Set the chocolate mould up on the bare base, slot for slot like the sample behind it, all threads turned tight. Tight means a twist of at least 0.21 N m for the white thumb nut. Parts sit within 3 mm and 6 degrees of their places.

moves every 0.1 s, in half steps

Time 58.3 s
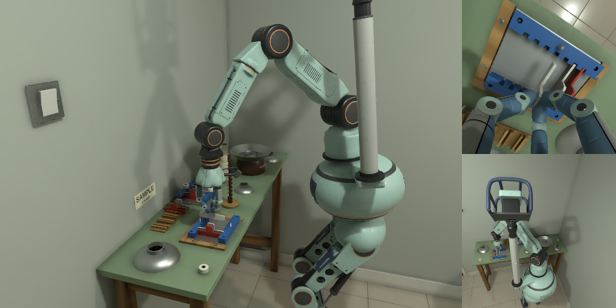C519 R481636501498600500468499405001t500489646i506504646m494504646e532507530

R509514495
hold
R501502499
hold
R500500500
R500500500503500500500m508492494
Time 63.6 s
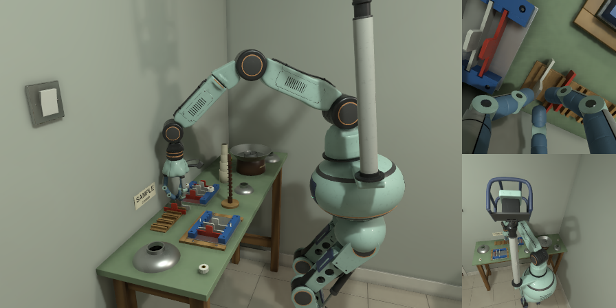C519 R447642539499600500468500405013t500486647i514508647m488507647e515525548

R500520500t500505500i495497499m506497499
R500510500t500505500i495497500m505497500
R500504500t500500499i495497500m500499500
Ri495497500
Rt500499499i494496499m498500499
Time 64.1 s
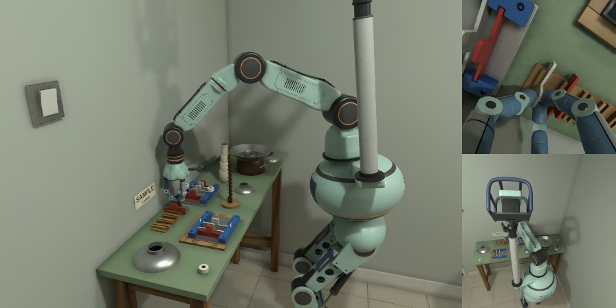C519 R447644539499600500468500405006t500488647i508505648m491506647e515527548

Rt500506498i496497497m506496497
Rt500510497i493495494m510494495
R500492500t500512495i490493492m513492493
R503482497
R516468488
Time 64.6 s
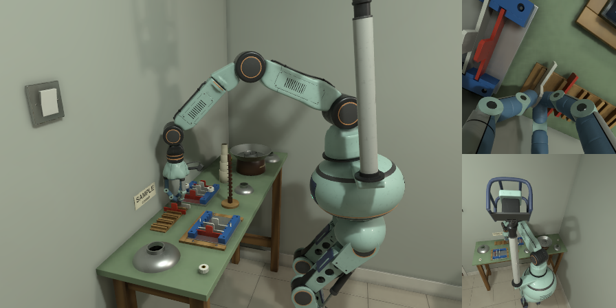C519 R447643539499600500468500405001t500490646i506505646m494505646e515526548

R534460475m510493494
R556462455
R580468436
R595478426
R598486423
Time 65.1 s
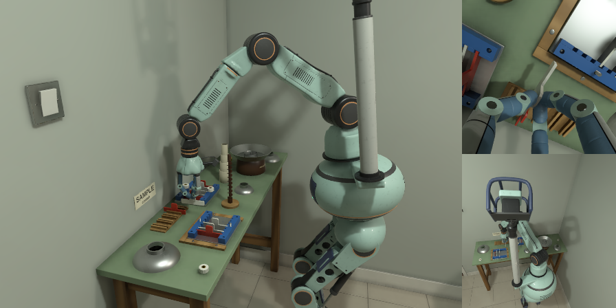C519 R464634525498600500468500405001t500490646i506505646m494505646e525511542

R593496427
R583502437i491493494
R565512450
R544518466
R525518480
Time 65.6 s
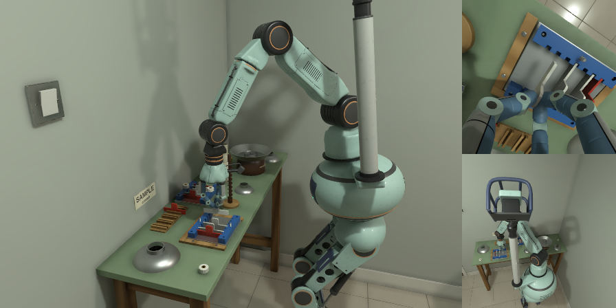C519 R484636510498600500468500405001t500490646i506505646m494505646e533504534

R510514491
hold
hold
hold
hold
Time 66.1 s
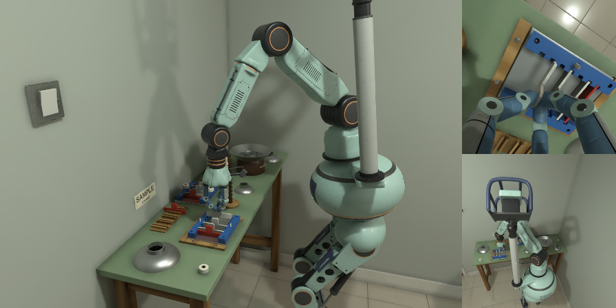C519 R485637508499600500468500405001t500490646i506505646m494505646e532505533

R500502500504502502500
R500504500508502503500
R500506500507502505500
R500506500
R500506500t501511495i492493494m509492494
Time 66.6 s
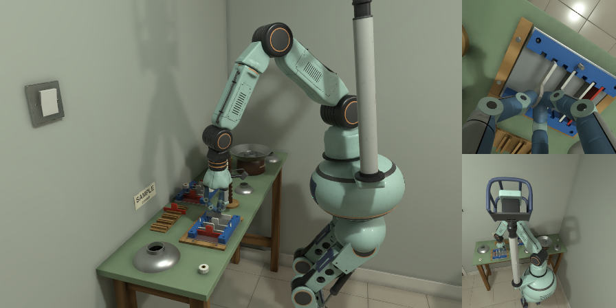C519 R485639509496600504467503406001t500490646i506505646m494505646e532506531

R500510500
R500512500
R500510500
R500510500
R500510500
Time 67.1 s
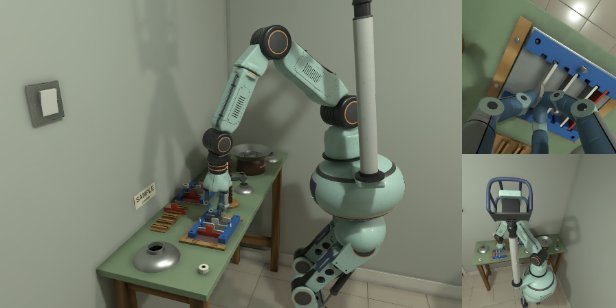C519 R485642509496600504467503406001t500490647i506505646m494505646e531508531

R500510500t501511494i492493495
R500510500
R500510500
R500506500t501508496i494495496m507494496
R500504500t500503499i498498499m502498499
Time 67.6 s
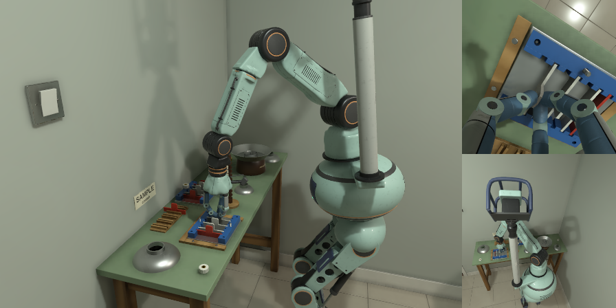C519 R485644509496600504467503406002t500490647i507505647m494505646e530509530

Rt500499500i501500500m499500500
Rt500497500i503501500m497501500
Rt500495500i505502500m495502500
Rt500493500i508504500m491504500
Rt500494500i507503500m492503500
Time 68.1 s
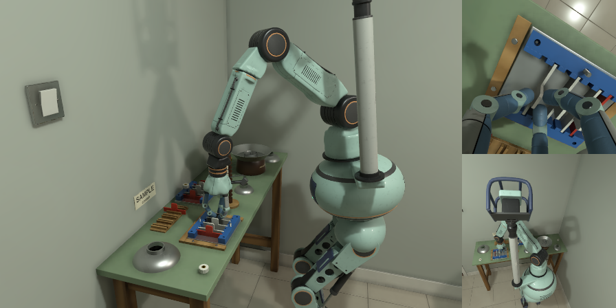C519 R485644509496600504467503406014t500483647i512508647m488508646e529509530

Rt500498500m495502500
Ri502500500
hold
Rm500499500
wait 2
R500492500
R496482501
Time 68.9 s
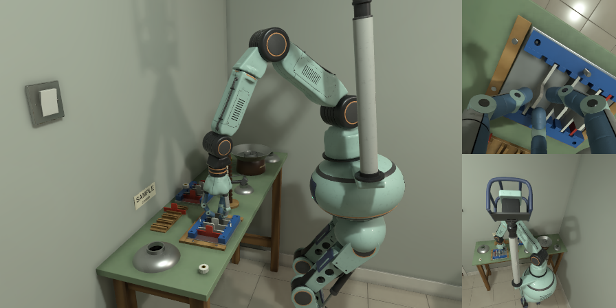C519 R485643509496600504467503406019t500483647i515509647m485509646e530509530

R481470509
R464464519499500499500
R437470532
R414480545497500497500
R398490554496498498500
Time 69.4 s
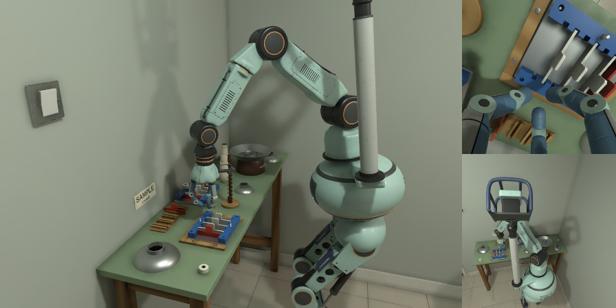C519 R472636515498600503467502406019t500483647i515509647m485509646e528509536

R396496555
R399502552497500500500
R411508545497500500500
R431514537
R453518526
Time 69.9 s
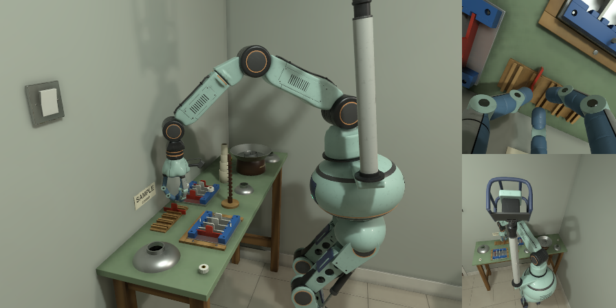C519 R448637529499600500468500405019t500483647i515509647m485508646e517523543

R474516513
R487510506499500501500
R496504501
R500502500
hold
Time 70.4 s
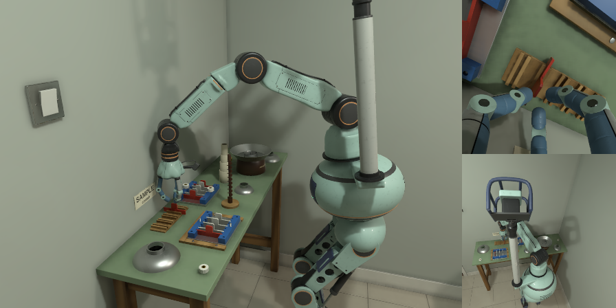C519 R444639531499600500468499405019t500483647i515509647m485508646e515527544

hold
R500512500
R500524500t500506500i496498500m504498500
R500526500
R499520499t500506500i496497500
